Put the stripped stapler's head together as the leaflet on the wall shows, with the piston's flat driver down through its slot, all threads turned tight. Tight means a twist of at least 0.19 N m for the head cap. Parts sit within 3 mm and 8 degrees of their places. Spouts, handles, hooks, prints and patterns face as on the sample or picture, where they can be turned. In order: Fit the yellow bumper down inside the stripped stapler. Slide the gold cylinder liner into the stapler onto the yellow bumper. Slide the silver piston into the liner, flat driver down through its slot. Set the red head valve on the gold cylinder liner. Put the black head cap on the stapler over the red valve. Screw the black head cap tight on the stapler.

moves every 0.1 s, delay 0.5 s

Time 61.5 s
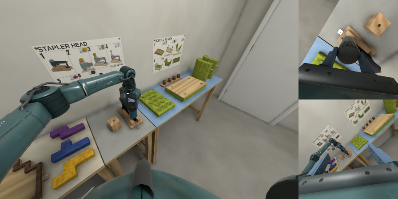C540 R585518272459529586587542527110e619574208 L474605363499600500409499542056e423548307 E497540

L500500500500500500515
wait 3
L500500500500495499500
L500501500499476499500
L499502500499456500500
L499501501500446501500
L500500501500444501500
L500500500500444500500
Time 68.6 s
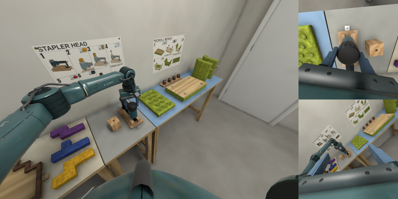C540 R585517272459529586587542527110e619574208 L474606363499600499401499484057e424548307 E497540

L500499501500500499515
hold
hold
hold
hold
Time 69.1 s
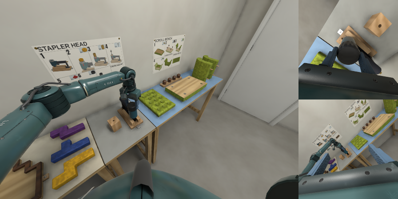C540 R585517272459529586587542527110e619574208 L474606363499600500409499541057e424548307 E497540

L501500500500485500500
L500500500500463500500
L500500500499449500500
L499500500499445500500
L499500500500443501500
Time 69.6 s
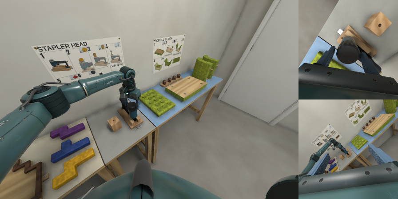C540 R585518272459529586587542527110e619574208 L474606363500600500409500541072e424548307 E497540

L499500500500443501500
L500500500499444501500
L499500499499444501500
L500500499500444501500
L500500499500443501500
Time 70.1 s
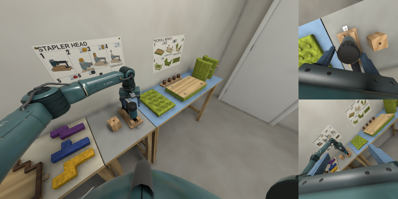C540 R585518272459529586587542527110e619574208 L474606363500600500405500467072e423549306 E497540

L500501499500444501500
L500501499500444501500e499507498
L500500499500444500500
L500500500499443500500
L500500500499443501500
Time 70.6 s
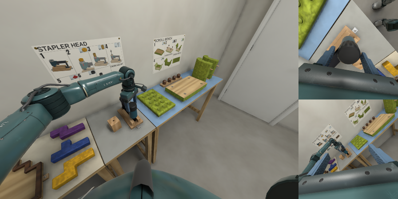C540 R585517272459529586587542527110e619574208 L474606363500600500490500401072e423549306 E497540

L501500499500444501500
L501500499500444501500
L500500500500444501500
L501500500499444501500
L501500500499444501500
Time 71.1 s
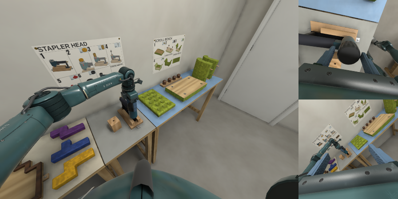C540 R585518272459529586587542527110e619574208 L474606363500600500574499433072e423552306 E497540

L501500500500444501500
L501500500500444501500
L500500500500443501500
L500500501500444501500
L500500501500444501500
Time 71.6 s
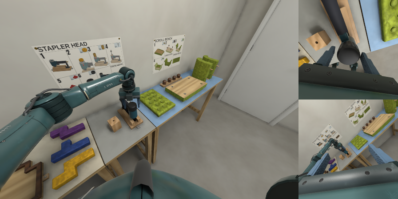C540 R585518272459529586587542527110e619574208 L474606362500600500596500528072e424554306 E497540

L500500501499444500500
L500500501499458500500
L500500500500480500500
hold
L500500500500500500500
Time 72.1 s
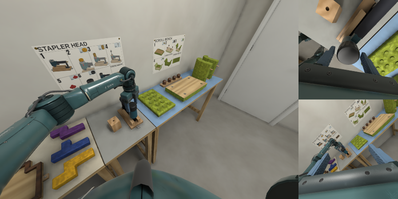C540 R585518272459529586587542527110e619574208 L475606363500600500515500599072e424556305 E497540

hold
L500500500500500500476
hold
hold
hold
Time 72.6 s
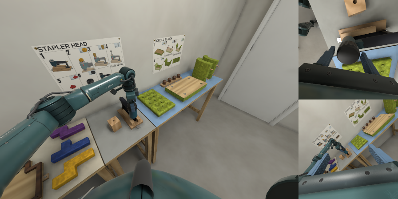C540 R585518272459529586587542527110e619574208 L475606363500600500477500597072e425556305 E497540

hold
L500500501500514500500
L500500500500537500500
L500500500500551499500
L500500500500556499500
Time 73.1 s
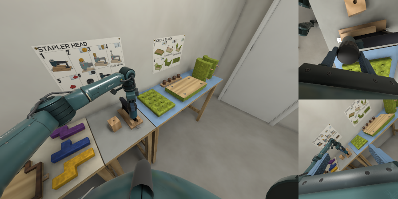C540 R585518272459529586587542527110e619574208 L475606363500600500477500597057e425556305 E497540

L499500500501557499500
L499500500501557499500
L499500500501556499500
L499500500501556498500
L499500501500557498500
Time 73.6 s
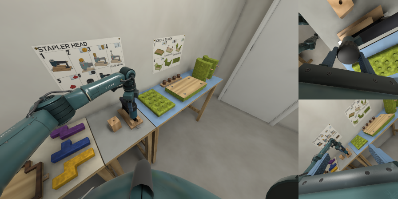C540 R585518272459529586587542527110e619574208 L475606362500600500531500595057e424555306 E497540

L499500501500556498500
L499500501501555498500
L499500501501556498500
L499500501500556498500
L499500502500557498500
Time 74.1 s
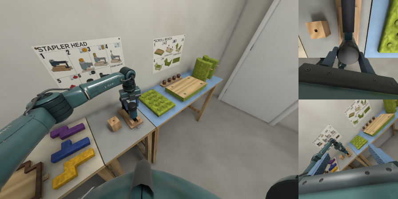C540 R585518272459529586587542527110e619574208 L474606362499600500598501521057e424553306 E497540

L499500502500557497500
L499500502500557498500
L500500502499557498500
L500500502499556499500
L500500502499556499500
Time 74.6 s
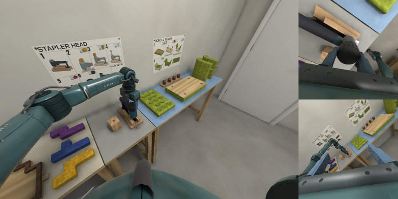C540 R585518272459529586587542527110e619574208 L474606362498600500569501428057e423551306 E497540

L500500502500556499500
L500500502500556499500
L501500502500557499500
L501500502500556499500
L501500502500556499500
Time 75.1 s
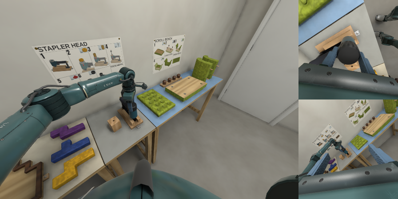C540 R585518272459529586587542527110e619574208 L474606363499600500473500404057e423550306 E497540

L501500502500556498500
L501500501501557498500
L501500501501543498500
L501500501500520499500
L501500501500505499500
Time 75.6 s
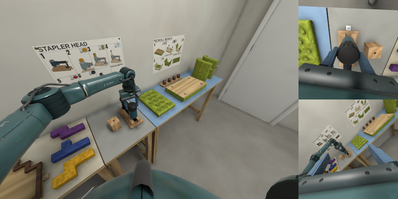C540 R585518272459529586587542527110e619574208 L474607363499600500404499473057e424548307 E497540

hold
L501500501500499499515
hold
hold
L500500500500500499500
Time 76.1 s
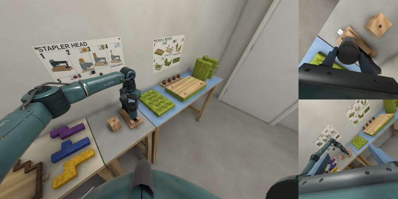C540 R585518272459529586587542527110e619574208 L475607363499600500409499541056e424548307 E497540

hold
L500500500500486500500
L500500500500463501500
L500500500500448501500
L499500500499445500500
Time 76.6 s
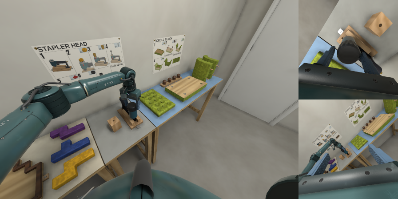C540 R585518272459529586587542527110e619574208 L475607363500600500409500541071e424548307 E497540

L499500500499443500500
L499500500500444501500
L499500499500444501500
L499500499499444501500e500506499
L499500499499444501500
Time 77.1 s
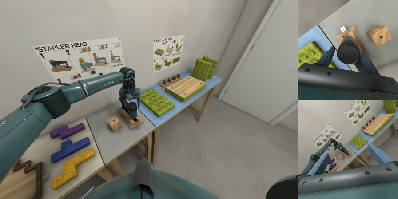C540 R585518272459529586587542527110e619574208 L475607363500600500401500487072e424548307 E497540

L500500499500443501500
L500500499500443501500
L500500499500444501500
L500500500500444501500
L500500500500444501500
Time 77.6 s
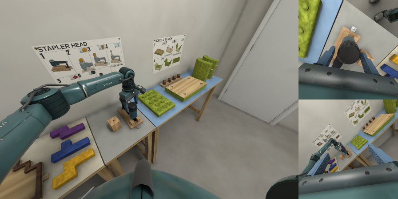C540 R585518272459529586587542527110e619574208 L474607363500600499470499405072e423551306 E497540

L501500499499443500500
L501500499499443500500
L501500499500443501500
L501500500500444501500
L501500500500444501500
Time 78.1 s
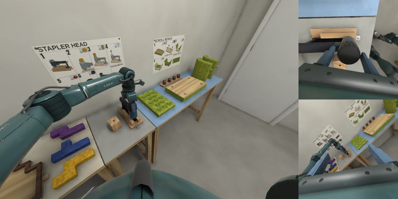C540 R585518272459529586587542527110e619574208 L474607363500600500559500419072e423552306 E497540

L501500500499443501500
L501501500499443501500
L500501501500443501500
L500500501500443501500
L501500500500443501500e503508499
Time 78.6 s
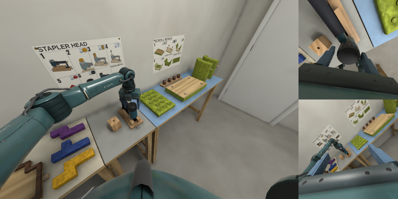C540 R585518272459529586587542527110e619574208 L474606362500600500600500509072e423553306 E497540

L501500500499444501500
L500500501499444501500
L499500501500458500500
L500500500500480500500
hold
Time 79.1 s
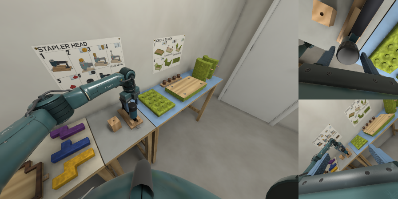C540 R585518272459529586587542527110e619574208 L475607363500600500542500591072e424556305 E497540

hold
L500500500500501500477
hold
hold
hold
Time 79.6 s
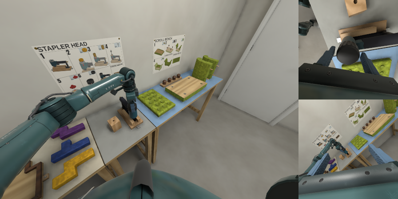C540 R585518272459529586587542527110e619574208 L475607363500600500474500597071e425557305 E497540

hold
L500500501501514500500
L500500500501536500500
L500500500501552499500
L500500500501556499490
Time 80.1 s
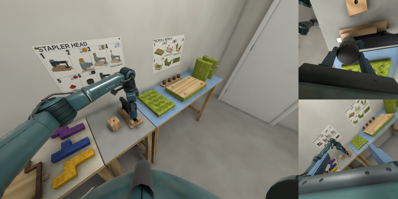C540 R585518272459529586587542527110e619574208 L475607363500600500475501597057e425557305 E497540

L499500500501557499500
L499500500501557498500
L499500500501556498500
L499500501501556498500
L499500501501556498500
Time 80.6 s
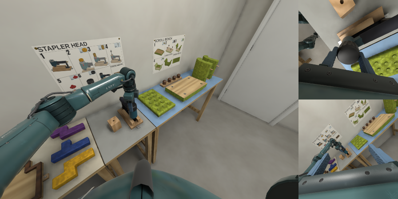C540 R585518272459529586587542527110e619574208 L475607362500600499538501592056e425556306 E497540

L499500501501556497500
L499500501500556497500
L499500501500556497500
L499500502500556497500
L499500502499556497500
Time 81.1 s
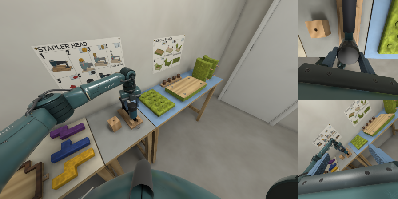C540 R585518272459529586587542527110e619574208 L474607362499600499597502524056e424553306 E497540

L500500502499556498500
L500500502499557498500
L500500502499557498500
L500500502499556498500
L500500502499551498500
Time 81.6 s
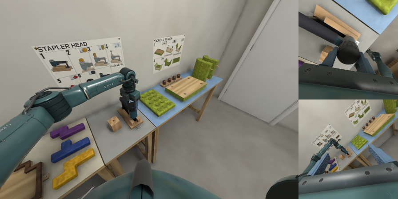C540 R585518272459529586587542527110e619574208 L474607362499600501571501429056e423552306 E497540

L500500502499544499500
L500500502499537499500
L501499502500532499500
L501499502500528499500
L501499502500524500500
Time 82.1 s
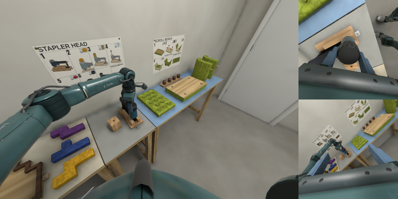C540 R585518272459529586587542527110e619574208 L474607363500600501468501405056e423550306 E497540

L501499502500521499500
L501499502500518499500
L501499501500517499500
L501499501501517499500
L501499501500517499500
